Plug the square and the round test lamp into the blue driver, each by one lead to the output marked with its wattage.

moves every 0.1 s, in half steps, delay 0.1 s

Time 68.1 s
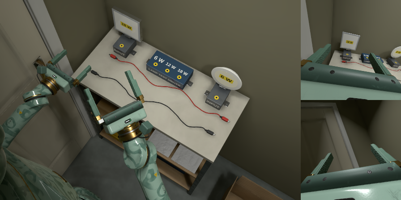C564 R468689361468445577586517548110e506753259 L426765425559506580580499441110e345776328

R662570520496584548500e420562492
R654616513475584543500e417554489
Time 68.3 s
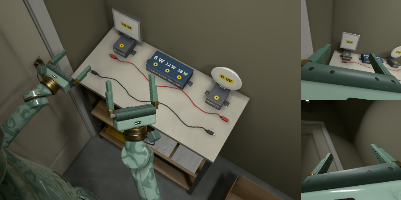C564 R485693363502439579592532522110e498760258 L426765425559506580580499441110e345776328

R636654501455578541500e416546488
R609684489440570537500e415540486
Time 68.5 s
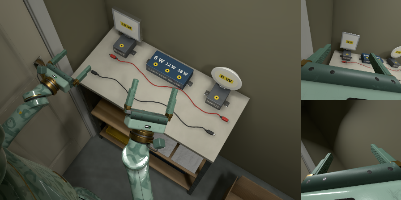C564 R501707364535451580588546490110e490766257 L426765425559506580580499441110e345776328

R578704474428558534500e418534486
R544706462422544533500e422526486
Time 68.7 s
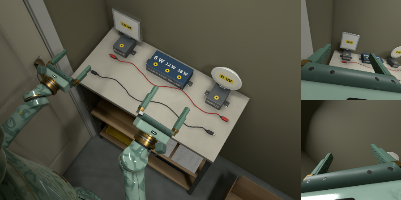C564 R512728362559476577575551458110e481770255 L426765425559506580580499441110e345776328

R514700452418530531500e428520486
R489686446421518528500e432516488
